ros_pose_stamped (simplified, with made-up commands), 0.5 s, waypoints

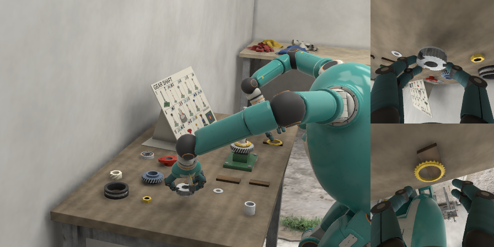R 285 -244 53, -57 9 -82, -28 -96 9, 79, tips 0 -49 145, 12 47 146, -12 47 146. L 485 408 64, 20 -56 -80, 88 47 -11, 50, tips 0 35 145, 12 -37 147, -12 -28 146. Camera 60 1807 766, 28 -91 -32, -95 -30 3
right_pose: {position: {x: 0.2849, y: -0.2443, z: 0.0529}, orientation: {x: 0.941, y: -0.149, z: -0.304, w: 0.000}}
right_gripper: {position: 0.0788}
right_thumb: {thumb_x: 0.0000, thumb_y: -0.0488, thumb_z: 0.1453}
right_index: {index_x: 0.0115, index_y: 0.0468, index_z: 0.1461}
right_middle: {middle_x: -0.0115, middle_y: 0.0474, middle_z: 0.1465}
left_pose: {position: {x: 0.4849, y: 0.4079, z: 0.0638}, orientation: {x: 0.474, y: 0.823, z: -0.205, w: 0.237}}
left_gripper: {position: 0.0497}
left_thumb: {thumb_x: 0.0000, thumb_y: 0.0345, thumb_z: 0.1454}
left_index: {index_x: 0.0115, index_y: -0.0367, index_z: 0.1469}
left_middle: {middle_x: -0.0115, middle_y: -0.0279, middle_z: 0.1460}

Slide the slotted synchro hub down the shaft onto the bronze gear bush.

right_pose: {position: {x: 0.2848, y: -0.2445, z: 0.0527}, orientation: {x: 0.941, y: -0.149, z: -0.304, w: 0.000}}
right_gripper: {position: 0.0792}
right_thumb: {thumb_x: 0.0000, thumb_y: -0.0485, thumb_z: 0.1453}
right_index: {index_x: 0.0115, index_y: 0.0472, index_z: 0.1461}
right_middle: {middle_x: -0.0115, middle_y: 0.0470, middle_z: 0.1465}
left_pose: {position: {x: 0.4446, y: 0.2448, z: 0.1696}, orientation: {x: 0.603, y: 0.734, z: -0.241, w: 0.196}}
left_gripper: {position: 0.0348}
left_thumb: {thumb_x: 0.0000, thumb_y: 0.0264, thumb_z: 0.1441}
left_index: {index_x: 0.0115, index_y: -0.0265, index_z: 0.1454}
left_middle: {middle_x: -0.0115, middle_y: -0.0272, middle_z: 0.1459}
